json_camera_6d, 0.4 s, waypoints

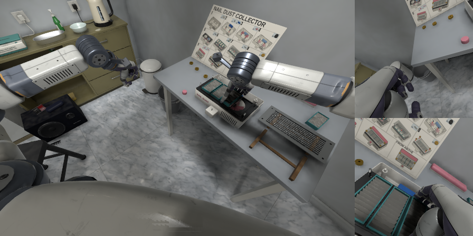R 239 -106 612, -10 53 84, 74 -53 42, 96, tips 15 -12 123, 21 99 124, 4 100 125, -12 100 122, -28 91 109. L -207 -165 633, 0 58 81, -37 75 -54, 11, tips 17 -29 106, 18 -66 108, 7 -43 74, -10 -40 66, -21 -40 59. Base. Head 14 54. Camera 522, 0 -58 -81
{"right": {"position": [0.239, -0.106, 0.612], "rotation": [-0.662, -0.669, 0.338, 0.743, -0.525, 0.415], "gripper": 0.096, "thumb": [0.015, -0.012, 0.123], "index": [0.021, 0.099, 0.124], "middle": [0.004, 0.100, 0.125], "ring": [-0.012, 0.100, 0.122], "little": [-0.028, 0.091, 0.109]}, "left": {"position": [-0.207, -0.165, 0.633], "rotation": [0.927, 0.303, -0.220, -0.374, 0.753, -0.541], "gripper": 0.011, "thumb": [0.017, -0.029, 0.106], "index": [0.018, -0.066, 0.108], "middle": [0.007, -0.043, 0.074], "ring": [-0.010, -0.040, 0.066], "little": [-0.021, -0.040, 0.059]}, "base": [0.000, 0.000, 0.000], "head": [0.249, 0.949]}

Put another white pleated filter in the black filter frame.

{"right": {"position": [0.245, -0.106, 0.613], "rotation": [-0.662, -0.669, 0.338, 0.743, -0.525, 0.415], "gripper": 0.081, "thumb": [0.015, 0.003, 0.127], "index": [0.021, 0.090, 0.126], "middle": [0.004, 0.093, 0.125], "ring": [-0.012, 0.099, 0.122], "little": [-0.028, 0.091, 0.109]}, "left": {"position": [-0.207, -0.165, 0.633], "rotation": [0.930, 0.298, -0.215, -0.368, 0.756, -0.541], "gripper": 0.011, "thumb": [0.017, -0.028, 0.106], "index": [0.017, -0.066, 0.107], "middle": [0.006, -0.043, 0.074], "ring": [-0.010, -0.040, 0.066], "little": [-0.021, -0.040, 0.059]}, "base": [0.000, 0.000, 0.000], "head": [0.249, 0.947]}
